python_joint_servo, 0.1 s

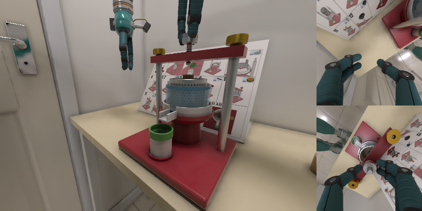R joints 146 19 -81 68 117 -94 50, 433 155 251, 0 -1 -100, 85 53 -1, 32, tips 0 -25 145, 12 24 147, -12 25 146. L joints 108 99 -64 105 -73 99 -104, 465 385 201, -1 0 -100, -75 -66 1, 35, tips 0 27 146, 12 -26 147, -12 -26 147. Torso joints 363. Base. Head 34 15. Camera 170 53 174, 80 55 -26, 56 -83 0
right.servo_j([2.557, 0.327, -1.416, 1.192, 2.042, -1.642, 0.866])
right.gripper.move(0.032)
right.move_thumb(0.000, -0.025, 0.145)
right.move_index(0.012, 0.024, 0.147)
right.move_middle(-0.012, 0.025, 0.146)
left.servo_j([1.888, 1.725, -1.113, 1.825, -1.279, 1.735, -1.819])
left.gripper.move(0.035)
left.move_thumb(0.000, 0.027, 0.146)
left.move_index(0.012, -0.026, 0.147)
left.move_middle(-0.012, -0.026, 0.147)
torso.move(0.363)
base.move(0.000, 0.000, 0.000)
head.move(0.600, 0.262)

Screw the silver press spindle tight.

right.servo_j([2.525, 0.324, -1.359, 1.191, 1.993, -1.677, 0.369])
right.gripper.move(0.033)
right.move_middle(-0.012, 0.024, 0.147)
left.servo_j([1.891, 1.726, -1.111, 1.825, -1.278, 1.738, -1.819])
left.move_thumb(0.000, 0.027, 0.145)
left.move_middle(-0.012, -0.027, 0.146)
torso.move(0.362)
head.move(0.597, 0.261)
